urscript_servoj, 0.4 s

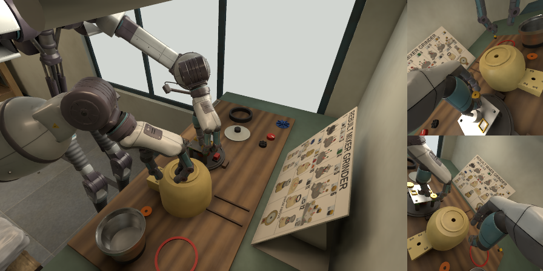R joints 66 46 -40 104 60 -75 10, 745 -216 196, 0 1 -100, 86 51 1, 27, tips 22 34 153, 33 82 155, 9 82 155. L joints 63 26 -47 103 39 -80 24, 726 6 115, -3 -1 -100, -88 48 2, 17, tips 22 -37 153, 34 -75 155, 8 -74 154. Torso joints 517. Base. Camera 1026 -508 629, -40 67 -62, 87 50 -2
servoj([1.1503, 0.8092, -0.6973, 1.8223, 1.0385, -1.3070, 0.1774]) # right
rq_move(196) # right
set_thumb([0.022, 0.034, 0.153]) # right
set_index([0.033, 0.082, 0.155]) # right
set_middle([0.009, 0.082, 0.155]) # right
servoj([1.0972, 0.4587, -0.8219, 1.8032, 0.6856, -1.3944, 0.4192]) # left
rq_move(218) # left
set_thumb([0.022, -0.037, 0.153]) # left
set_index([0.034, -0.075, 0.155]) # left
set_middle([0.008, -0.074, 0.154]) # left
set_torso([0.517])
set_base([0.000, 0.000, 0.0000])

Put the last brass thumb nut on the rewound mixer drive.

servoj([1.1512, 0.8088, -0.6973, 1.8226, 1.0383, -1.3078, 0.1778]) # right
rq_move(195) # right
set_index([0.033, 0.081, 0.154]) # right
rq_move(195) # left
set_thumb([0.022, -0.032, 0.153]) # left
set_index([0.034, -0.081, 0.155]) # left
set_middle([0.008, -0.080, 0.153]) # left
set_base([0.000, 0.000, -0.0001])
